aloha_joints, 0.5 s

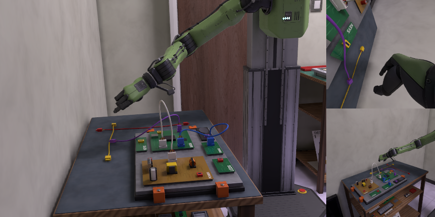R joints 0 59 72 -56 19, 394 -739 922, -33 -69 -64, 89 -46 3, 21, tips 15 22 125, 15 72 125, 6 43 74, -10 41 66. Torso joints 742. Base. Camera 1671 -613 1271, -96 3 -27, 4 100 -5
[0.009, 1.038, 1.249, -0.981, 0.327, 0.22, 0.015, 0.022, 0.125, 0.015, 0.072, 0.125, 0.006, 0.043, 0.074, -0.010, 0.041, 0.066, 0.742, 0.000, 0.000, 0.000]

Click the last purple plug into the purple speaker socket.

[0.005, 1.043, 1.260, -0.991, 0.330, 0.22, 0.015, 0.022, 0.125, 0.015, 0.071, 0.125, 0.006, 0.043, 0.074, -0.010, 0.041, 0.066, 0.684, 0.000, 0.000, 0.000]
